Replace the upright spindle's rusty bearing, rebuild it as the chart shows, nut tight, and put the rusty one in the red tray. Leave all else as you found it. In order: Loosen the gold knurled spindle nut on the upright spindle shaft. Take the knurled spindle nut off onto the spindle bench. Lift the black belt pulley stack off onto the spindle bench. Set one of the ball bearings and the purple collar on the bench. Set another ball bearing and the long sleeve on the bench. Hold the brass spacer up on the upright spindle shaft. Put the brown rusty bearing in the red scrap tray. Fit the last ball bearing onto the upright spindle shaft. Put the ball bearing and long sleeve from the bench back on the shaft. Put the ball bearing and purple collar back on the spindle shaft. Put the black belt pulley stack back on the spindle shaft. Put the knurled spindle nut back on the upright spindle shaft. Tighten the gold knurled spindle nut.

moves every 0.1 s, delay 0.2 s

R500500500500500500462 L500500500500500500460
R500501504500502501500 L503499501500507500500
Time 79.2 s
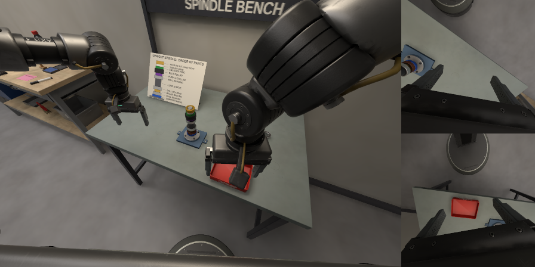C548 R521590290500600500400500504110e575486294 L428610359500600500400500504110e393521312

R500502511500506503500 L507498502500518500500
R500503524500514507500 L512496504500532500500
R501505538500521511500 L517495506500544500500
R501507549499526515500e539526513 L520494507500552500500
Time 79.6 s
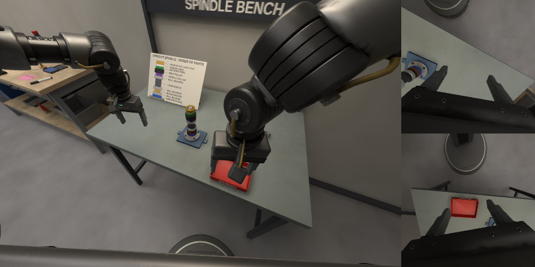C548 R521590295495600500401495514072e580489296 L431610360500600500404500529077e396520313

R500507554498529516500 L521494507500554500500
R499507556496531517500 L520494507500555500500
R499507555494531518500 L519494507500554500500e519497506
R499507556492530518500 L519493507500555500500e518499506
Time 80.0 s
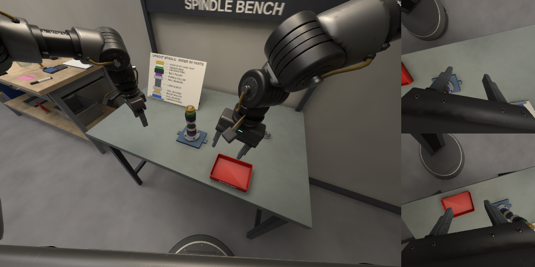C548 R521593313477597502414479547072e591497300 L438607362500600500442500581070e401517315

R500506557491529518500 L520494506500555500500e518497505
R500506557489528518500 L520494506501555500500e518498505
R500506556488528519500 L520494507501555500500
R499506556486527519500 L520494507500554500500e520498504
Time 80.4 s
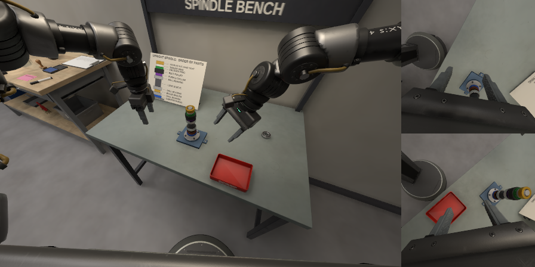C548 R521596336455589505448469580072e605513305 L446605365500600500516500599070e410516317

R499505556484526519500 L519494507500554500500e521496504
R499504555483524519500 L519495506500555500500e520499504
R499504552484521518500 L519495506500555500500e521498503
R499503542487517515500 L519495507500554500500e521500503
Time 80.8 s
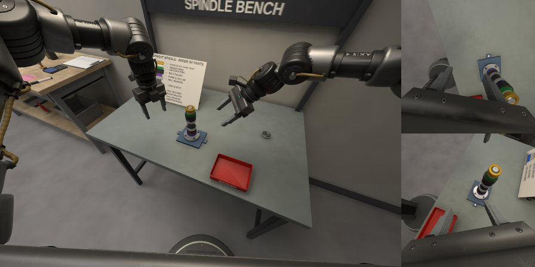C548 R521598360436576508489481598072e610529309 L454603368500600500581500559070e418515319

R499502528490511510500 L519495507500554500500e521500503
R499500515494506506500 L520496506500555500500e521501503
R499499506 L520497506500555500500e521501502
R499499501500501501500 L519497506500554500500e521502502
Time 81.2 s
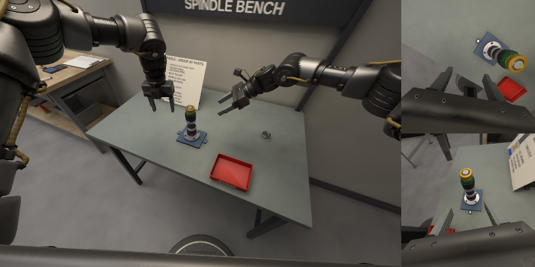C548 R521600375425565509512499599072e608541313 L462601371500600500599500484070e427514320

L520497506500554500500e521503501
L520498507500554500500e522504501
L520499507500555500500e523503500
L519499507500554500500e522504500
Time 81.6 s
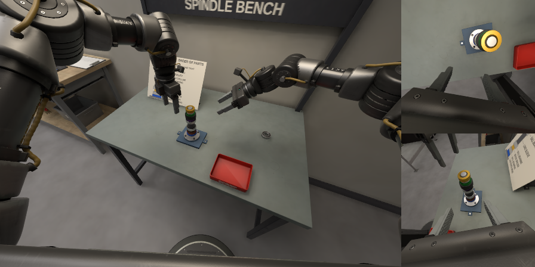C548 R521600376424564510513500599072e608542313 L471599373500600500559500419070e436515321

L519499507500554500500e523506500
L520499507500555500500e524508500
L520500506500555500500e525505498
L520501506500554500500
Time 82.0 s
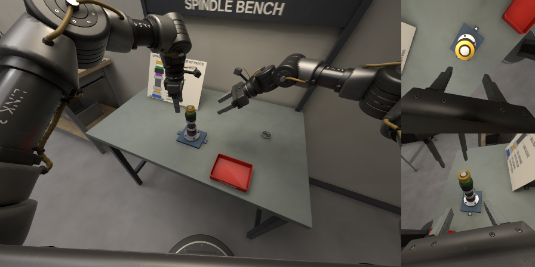C548 R521600376424564510513500599072e608542313 L480599377500600500475500403070e449518321

L519501507500554500500
L517501506500548500500
L513501504500538499500
L508501502501523499500
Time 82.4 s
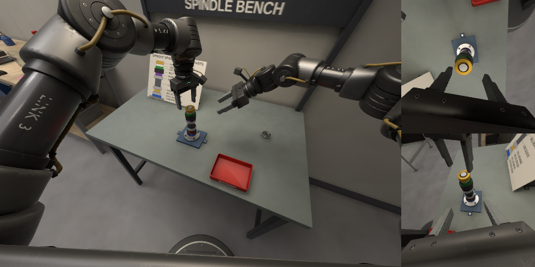C548 R521599376424564510513500599072e608542313 L488599379500600500416499446070e459518319

L503500500501510500500
L500500499500502500500
hold
hold
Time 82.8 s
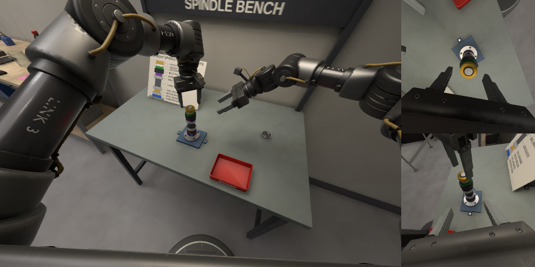C548 R521599376424564510513500599072e608542313 L490600380500600501406500465070e461517318

hold
L500501501500499500492
L499504501500493500500
L499508501500485500500
L499512501500476500500
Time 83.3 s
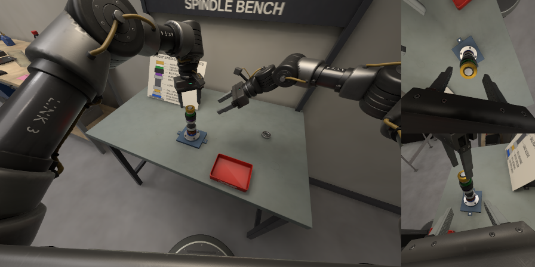C548 R521599376424564510513500599072e608542313 L490600380500600500407500464063e461518319

L499515501500472500500
L499513501500479500500
L500509500500490500471
L500504500500497500500
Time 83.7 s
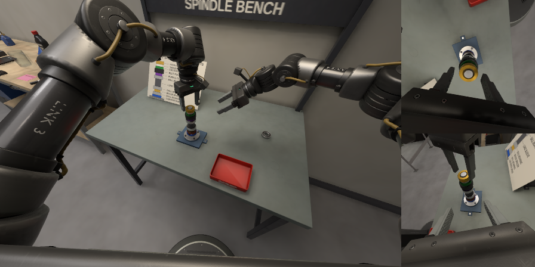C548 R521599376424564510513500599072e608542313 L489604380500600500421500439062e461522320

L500501499
L501501500
hold
hold
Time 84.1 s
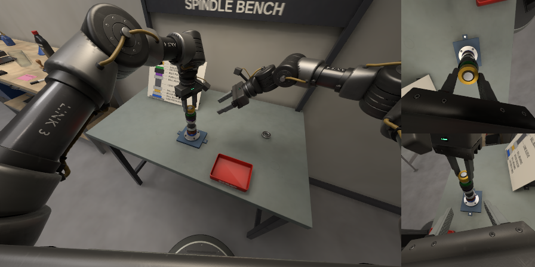C548 R521599376424564510513500599072e608542313 L489607380500600500427500431043e461524321

L501501500500477500500
L501501500500453500500
L501501501500441500500
L501501501501439500500
L501501501501439500500
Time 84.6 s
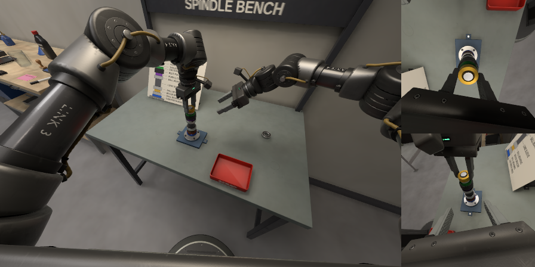C548 R521599376424564510513500599072e608542313 L489607380500600500451500413042e461526322

L501501501501440500500e502508502
L501501501501440500500e500503501
L501501502501440500500e499500500
L501501502501440500500e499500500
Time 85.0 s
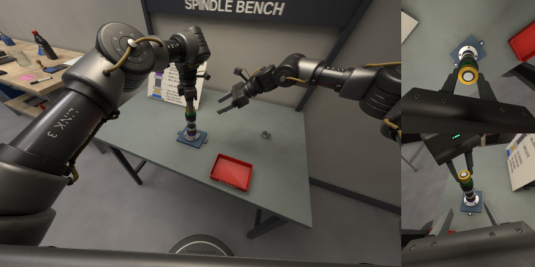C548 R521600376424564510513500599072e608543313 L489607380500600499544500410042e463531323

L501501502501440500500e499499500
L500501502501441500500e501499500
L500501502501440500500e502500500
L500501502500440500500e502500500
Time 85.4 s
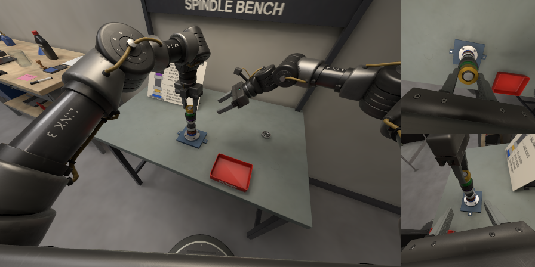C548 R521599376424564510513500599072e608542313 L489607380500600499593500464042e462531323

L500501502500440501500e500501500
L500501502500440501500e500501500
L499501502500440501500e500501500
L499501502500440501500e500501500
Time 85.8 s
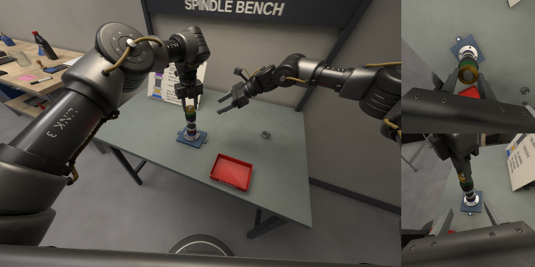C548 R521599376424564510513500599072e608543314 L489607380501600500583500555042e462531323

L499501502500440501500e502499499
L499501502500440501500e502500499
L499501502500440501500e503501499
L499501501500439500500e503501500
